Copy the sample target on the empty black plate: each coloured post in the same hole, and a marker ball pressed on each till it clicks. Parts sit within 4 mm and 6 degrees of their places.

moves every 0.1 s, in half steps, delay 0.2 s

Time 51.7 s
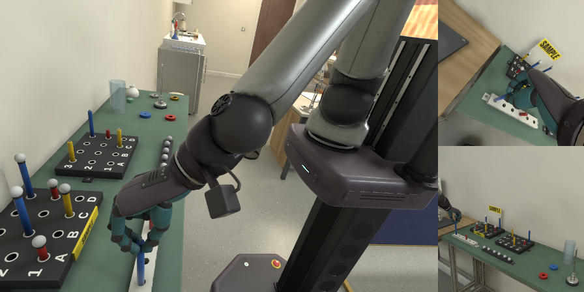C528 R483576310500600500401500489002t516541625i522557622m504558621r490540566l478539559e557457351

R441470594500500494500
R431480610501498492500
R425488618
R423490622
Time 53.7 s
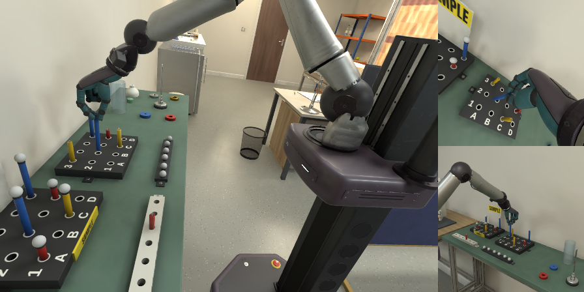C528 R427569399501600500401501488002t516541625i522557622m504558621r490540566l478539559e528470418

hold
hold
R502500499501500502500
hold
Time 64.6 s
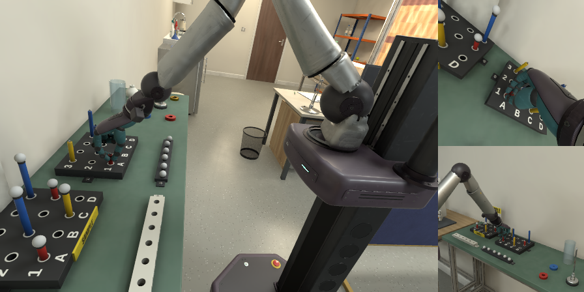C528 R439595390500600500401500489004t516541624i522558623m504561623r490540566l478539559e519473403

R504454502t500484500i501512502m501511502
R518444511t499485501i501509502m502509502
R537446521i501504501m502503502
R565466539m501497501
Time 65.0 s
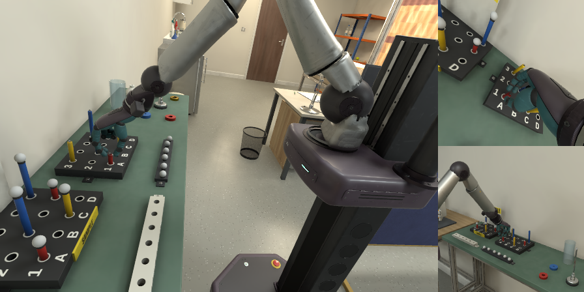C528 R439589390500600500401500489026t516529624i523569625m505572624r490540566l478539559e523470404

R587490551
R601512558m501498500
R605526560
R605536560e531490539
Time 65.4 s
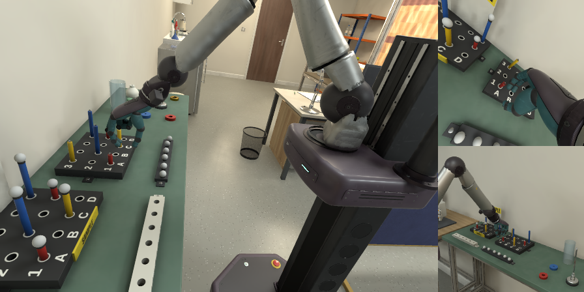C528 R450585396500600500401500489029t516525624i523568625m506569625r490540566l478539559e530465408

R601542558e523496536
R582542545
R559540531
R533528516
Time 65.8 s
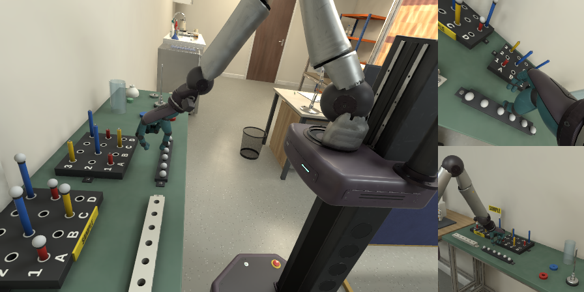C528 R466591406500600500401500489029t516525624i523568625m507569625r490540566l478539559e536463415

hold
hold
hold
R503498500
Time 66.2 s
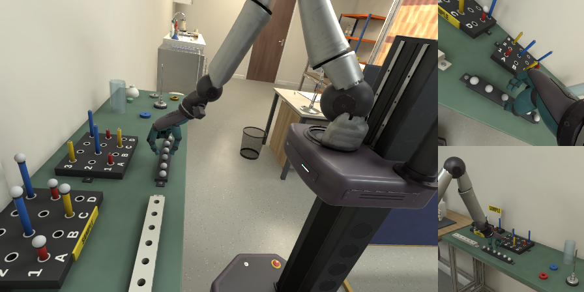C528 R472596409500600500401500489029t516525624i523568625m507569625r490540566l478539559e535464417

hold
R503504500t499505500i501497500m500496500
R503516500
R503522500m500495500
R503522500t500504500i500497500m500495500
R503514500t500504500i500497500m500495500
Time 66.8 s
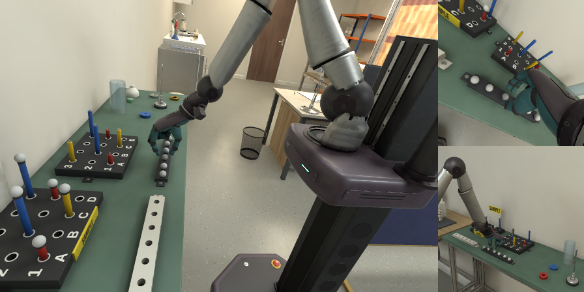C528 R472597409500600500401500489023t515528624i524566625m507566625r490540566l478539559e535464417

Rt500504500i500497500m500495500
Rt500504500i500497500m500495500
Rt500499500i500497501m499500500
Ri500497501m500501500
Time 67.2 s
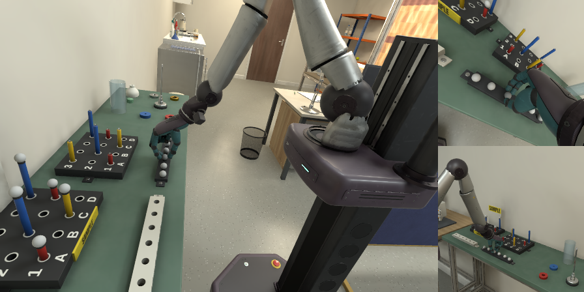C528 R472600409500600500401500489014t515533624i524563625m507560625r490540566l478539559e532466417

Ri500495500
Ri500493500
Rt501508498i499496498m500496498r500500499
R503494500t502514496i498495497m499494497r500500497l501500497
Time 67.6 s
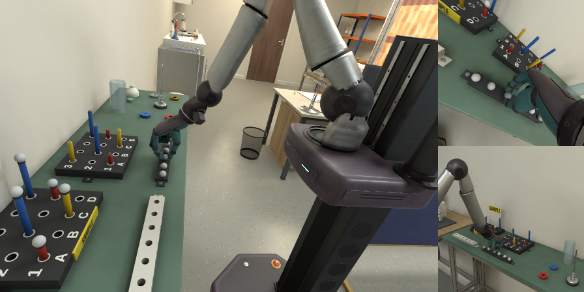C528 R472600409500600500401500489014t515531625i524560626m506561625r490540566l478539559e532466417

R503482500t502512497i498497498m499496498
R493466501t502512497i499495498m500496499r500500497
R476450505t502513496i499493497m500495498r500500497l501500498
R451438508t501513496i498491497m500494498r500500497l500500498
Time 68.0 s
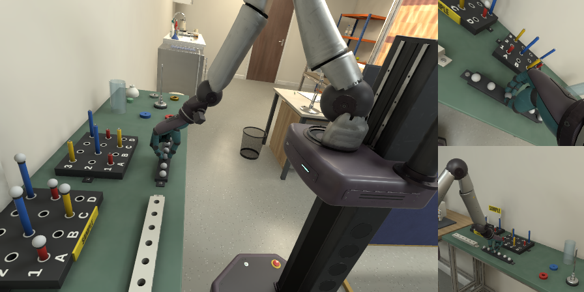C528 R472599409500600500401500489010t515534624i524559625m506559624r490540564l479539557e533466417

R427430513i498491497m500493497r500500497l500500498
R408428516t502513496r500500497l500500498
R398430520l500501498
R394432521500500500500r500501497l500501498
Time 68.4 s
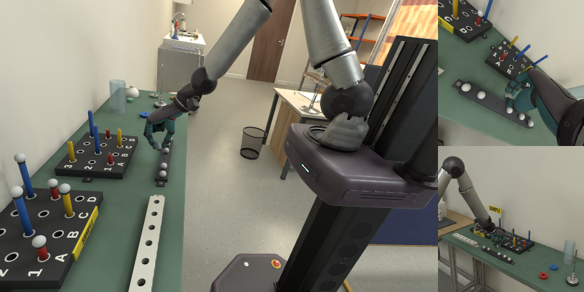C528 R465590410500600500401500489009t515534624i524559625m506559625r490540561l479540555e539463421

R392434519
R398444517
R411464516t501514495r499501499l500501499
R435486511
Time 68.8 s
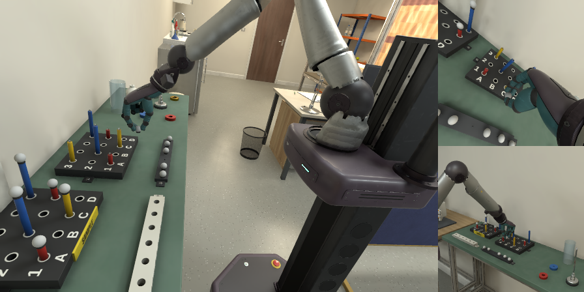C528 R445578414501600500401501489009t515534624i524559625m507558625r490541557l479540552e538469431

R463506506
R486512502t502514496r500502499
hold
hold
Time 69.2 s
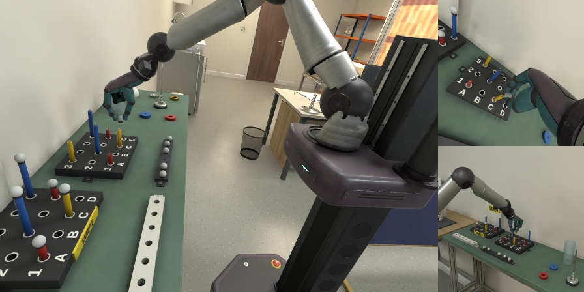C528 R435576416501600500401501489009t514534624i524558625m507559625r490542556l478541551e534474433

hold
R502500499
hold
R502500499
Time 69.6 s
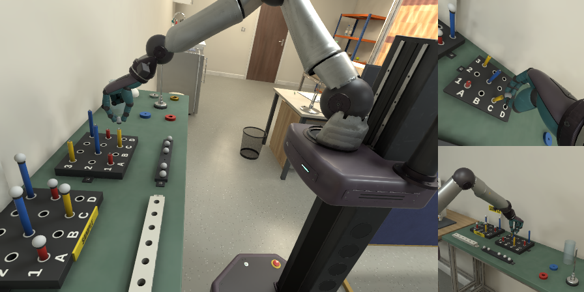C528 R435577416500600500401500489009t515534624i524558625m507559625r490543556l478541551e534474433

R502508499
R500518497
R500522497
R500520497
R502516499
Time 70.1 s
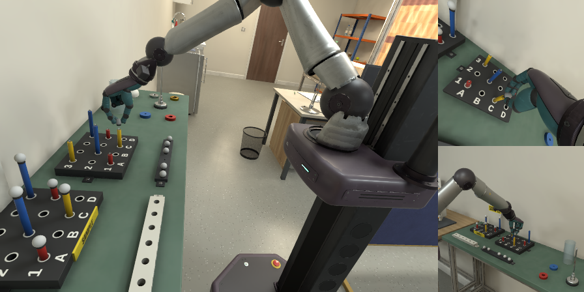C528 R434579415500600500401500489009t515534624i524558625m507559625r490543556l478541551e532476433

R503514500
R504518499
R506520498
R507524499t502515494m499493497
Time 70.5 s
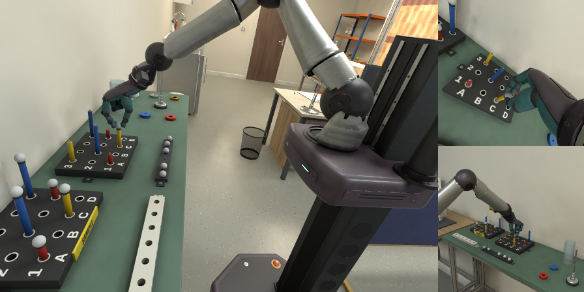C528 R434581416500600500401500489009t514534624i524558625m507558625r490543556l478541551e531476433

R507528499t503517494i498491497m499492497
Rt503519493i498490497
Rt503520493m500491497
hold
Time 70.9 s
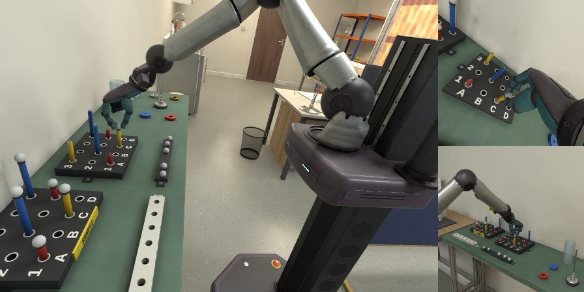C528 R434582415499600500401499489009t514534624i524558625m506558624r490543556l478541551e530477432

Ri498490496
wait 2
R506512500
R503500500
R503494500
R501492502
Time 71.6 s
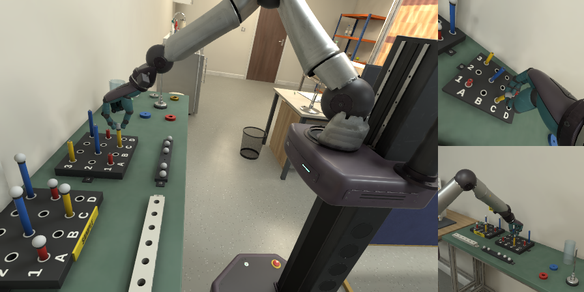C528 R434582415499600500401499489009t515534624i524558625m507558624r490543556l478541551e530477432

R503492500
Rt502517494i498491497m499493497
Rt502514496i498493498m499494498
Rm499494497
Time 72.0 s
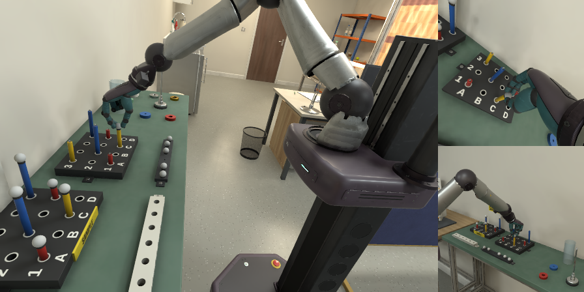C528 R434582415500600500401500489009t515534624i524558625m507558625r490543556l478541551e531476432

Ri498492497
hold
hold
R502502499t501508498i499496499m500497499
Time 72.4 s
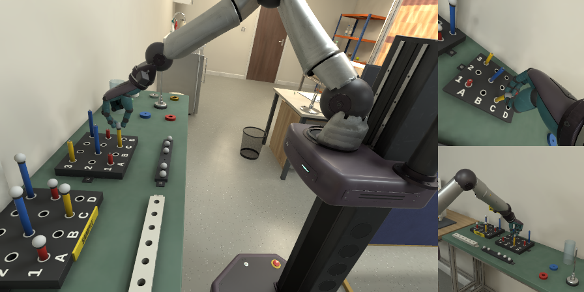C528 R434581415500600500401500489009t515534624i524559625m506558625r490543556l478541551e531476432

R502506499t500501500i500499500m500499500
Rt500498500i500502500m500502500
R503498500t500496500i500504500m500504500
R503482500t500492500i500510500m500510500r500499502l500499501
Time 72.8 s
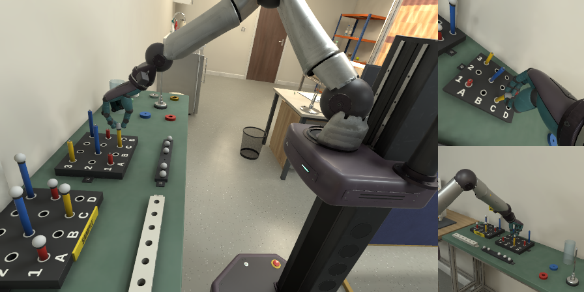C528 R434582415500600500401500489012t515533625i524560626m506559625r490543556l478541551e531476432

R506462500t500492500i500509500m500511501r500498504
R517442501t500495500i500506500m500506501r500497505l501498505
R538438504i500501500r500499506l501499504
R570470508
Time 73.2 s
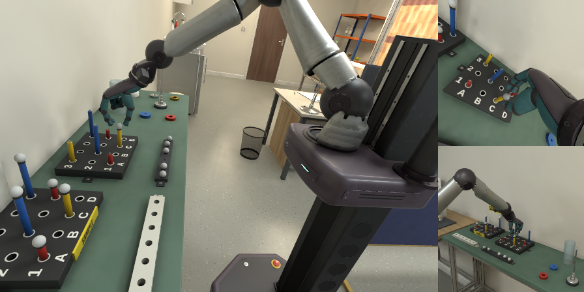C528 R435577415500600500401500489030t514525625i524569626m506570626r490541560l478540553e534474432

R600512511r500500504l500500502
R617552512r500500502
R620572513r500500502l500500502
R618584511
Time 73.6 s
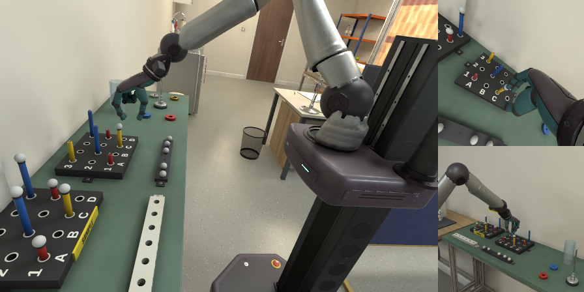C528 R449576417500600500401500489030t514524624i524569626m506569626r490540565l478539557e543467432

R613588511l500500502
R590580509
R563566506
R535542504l501500501
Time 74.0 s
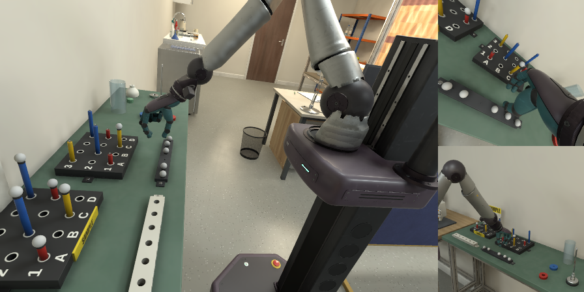C528 R467590419500600500401500489030t514524624i524569626m506569626r490541566l478539559e543466431

hold
hold
hold
hold
